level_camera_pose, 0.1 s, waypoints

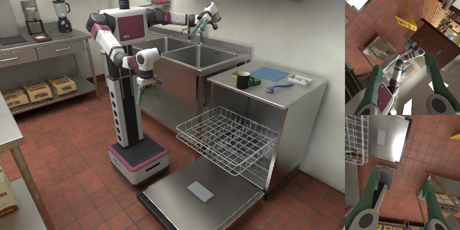R -130 526 1051, 0 100 0, -77 0 -64, 100. L 139 297 1486, -48 50 -72, 53 -49 -69, 100. Camera 1507, -1 51 86, 100 2 0
R467631513500600500423500436100 L535574622452550428553451431100

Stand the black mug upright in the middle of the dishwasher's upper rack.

L538570617451534419573465441100
